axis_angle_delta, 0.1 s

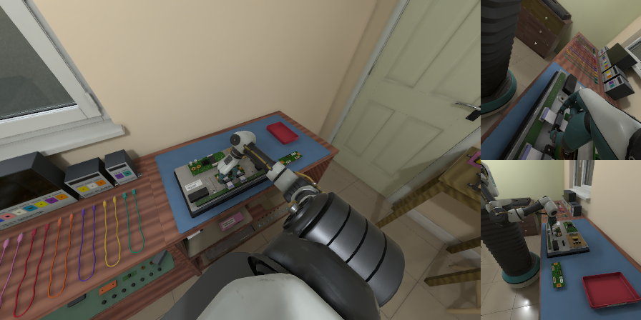R 419 -360 83, 0 0 -100, 26 97 0, 25, tips 15 21 124, 14 78 125, 6 44 69, -10 40 61, -21 40 55. Base. Head -46 46. Camera 52 -65 713, 48 -50 -72, -72 -70 0

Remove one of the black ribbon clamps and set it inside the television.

position: 0.1 0.2 1.0; rotation: 0.64 -0.76 -0.15 0.3; gripper: 1.0; thumb: 0.6 4.8 -2.2; index: 0.9 -5.3 -2.4; middle: 0.0 0.0 -0.2; ring: 0.0 0.0 -0.2; little: 0.0 0.0 -0.2
base: 0.0 0.0 0.0
